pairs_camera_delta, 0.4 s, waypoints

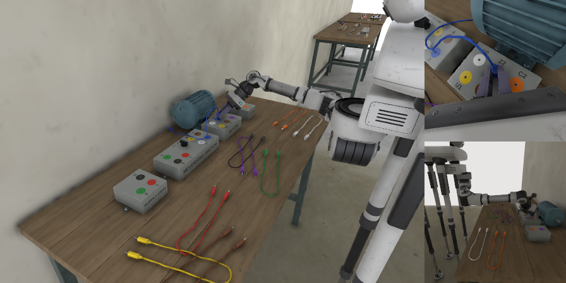R 37 -125 1307, -69 69 21, -25 -50 83, 12. Base. Camera 646, 0 -86 -52

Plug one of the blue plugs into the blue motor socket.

position x=+0 y=-2 z=-1 rotation rx=+0.3 ry=+0.0 rz=+0.0 grip=+14 | base forward=+1 left=+0 turn_left=+0.0
